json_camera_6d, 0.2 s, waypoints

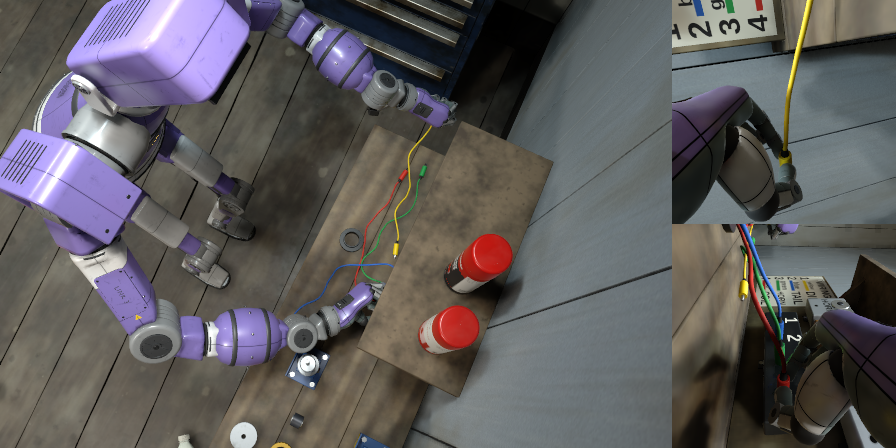R 120 190 1265, 85 31 43, 37 -92 -8, 1, tips 18 35 107, 19 57 108, 6 45 63, -10 44 56. L 287 -300 1423, 64 -38 67, -64 -74 20, 2, tips 20 -33 107, 19 -55 109, 6 -45 62, -11 -43 56. Base. Camera 1320, 3 -28 -96
{"right": {"position": [0.120, 0.190, 1.265], "rotation": [-0.375, -0.226, 0.899, 0.375, -0.924, -0.076], "gripper": 0.001, "thumb": [0.018, 0.035, 0.107], "index": [0.019, 0.057, 0.108], "middle": [0.006, 0.045, 0.063], "ring": [-0.010, 0.044, 0.056]}, "left": {"position": [0.287, -0.300, 1.423], "rotation": [-0.422, 0.556, 0.717, -0.644, -0.740, 0.195], "gripper": 0.002, "thumb": [0.020, -0.033, 0.107], "index": [0.019, -0.055, 0.109], "middle": [0.006, -0.045, 0.062], "ring": [-0.011, -0.043, 0.056]}, "base": [0.000, 0.000, 0.000]}

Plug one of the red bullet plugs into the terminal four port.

{"right": {"position": [0.119, 0.189, 1.265], "rotation": [-0.373, -0.226, 0.900, 0.378, -0.923, -0.076], "gripper": 0.000, "thumb": [0.021, 0.059, 0.091], "index": [0.023, 0.036, 0.092], "middle": [0.006, 0.045, 0.063], "ring": [-0.010, 0.043, 0.056]}, "left": {"position": [0.288, -0.300, 1.423], "rotation": [-0.422, 0.555, 0.717, -0.644, -0.740, 0.194], "gripper": 0.000, "thumb": [0.019, -0.043, 0.101], "index": [0.021, -0.043, 0.101], "middle": [0.006, -0.045, 0.062], "ring": [-0.011, -0.043, 0.056]}, "base": [0.000, 0.000, 0.000]}
